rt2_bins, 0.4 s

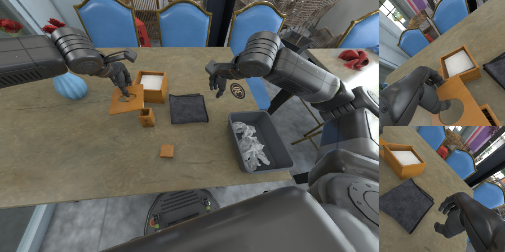R 467 -239 146, -1 0 -100, 100 0 -1, 30, tips 15 24 124, 21 69 125, 4 69 125, -13 69 122, -28 71 109. L 572 93 135, -4 -5 -100, -99 11 3, 40, tips 15 -16 125, 21 -71 125, 5 -71 126, -12 -70 122, -28 -67 109. Base. Camera 138 -22 500, 48 -17 -86, -27 -96 4

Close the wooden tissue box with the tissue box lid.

0 128 128 128 128 128 128 176 128 128 128 128 128 128 128 128 128 128 128 128 128 128 128 186 83 130 123 130 103 189 128 128 128 128 128 128 128 128 128 128 128 128 128 128 128 128 128 128
